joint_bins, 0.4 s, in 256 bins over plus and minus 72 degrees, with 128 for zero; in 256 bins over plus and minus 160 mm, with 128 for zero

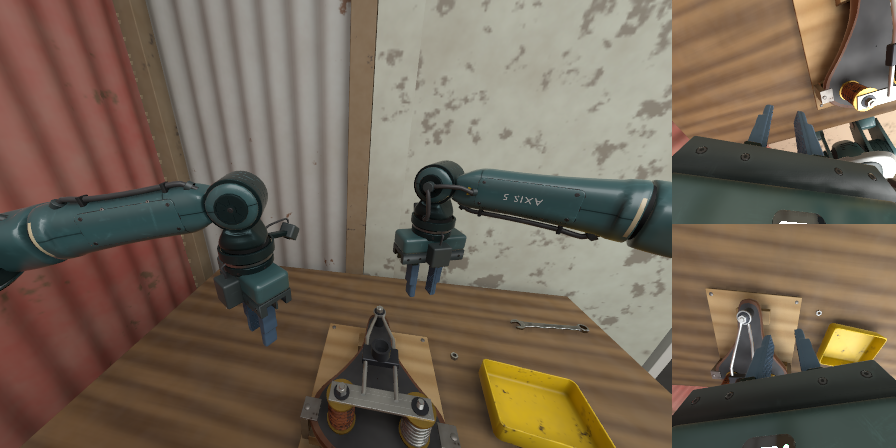R joints 110 21 -101 80 -72 90 39, 511 -78 174, 1 0 -100, 32 -95 1, 30. L joints 105 51 -86 121 106 -98 -140, 364 179 175, 0 -1 -100, -53 -85 0, 31. Torso joints 324. Base. Camera 120 17 468, 90 17 -40, 18 -98 0

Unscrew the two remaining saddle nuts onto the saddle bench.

131 113 119 119 136 119 214 70 129 101 129 129 130 134 125 71 129 128 128 128
